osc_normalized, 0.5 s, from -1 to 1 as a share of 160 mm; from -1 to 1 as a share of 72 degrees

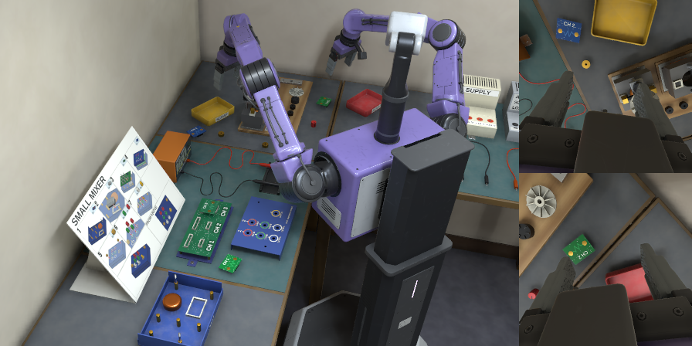R 631 -280 138, 28 -1 -96, 16 -99 5, 84. L 636 169 200, 21 6 -98, 27 -96 0, 78. Base. Camera -902 958 1246, 66 -40 -64, -50 -87 3

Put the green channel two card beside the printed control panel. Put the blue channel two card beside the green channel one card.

[-0.001, 0.203, -0.263, -0.024, 0.124, 0.204, -0.64, 0.123, 0.394, -0.442, -0.028, 0.102, -0.012, -0.65, 0.000, 0.000, 0.000]
